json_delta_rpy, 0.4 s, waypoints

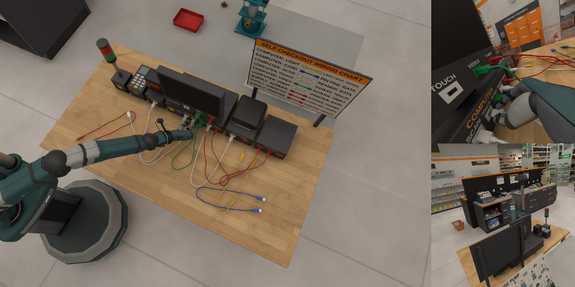R 566 697 895, -5 88 -47, 100 1 -8, 2, tips 13 34 125, 21 57 127, 6 45 62. Base. Camera 901 252 2088, -15 31 -94, 91 42 0

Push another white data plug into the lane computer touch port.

{"arm": {"position": {"x": -0.1, "y": 2.5, "z": -0.4}, "rotation": {"roll": 0.0, "pitch": -0.3, "yaw": 0.1}, "grip": 0.00, "thumb": {"thumb_x": 3.8, "thumb_y": 18.6, "thumb_z": -6.3}, "index": {"index_x": -0.9, "index_y": -18.9, "index_z": -7.8}, "middle": {"middle_x": -0.1, "middle_y": -0.7, "middle_z": 0.4}}}
